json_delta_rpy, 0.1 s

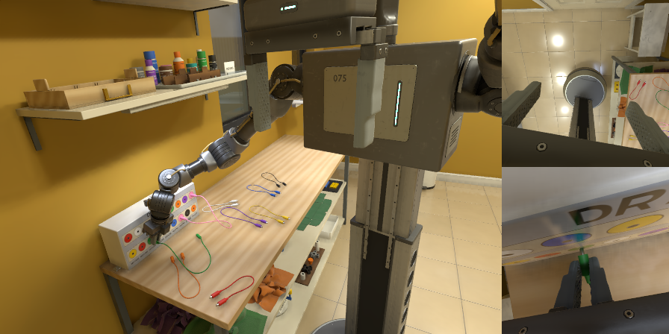R 439 -663 64, 11 -42 -90, -97 -25 0, 12. L 574 127 641, 0 0 -100, 0 -100 0, 110. Base. Camera 819 290 717, -65 -66 -38, -69 72 -8

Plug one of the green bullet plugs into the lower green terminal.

{"right": {"position": {"x": 1.2, "y": -3.2, "z": -0.7}, "grip": 0.00}}
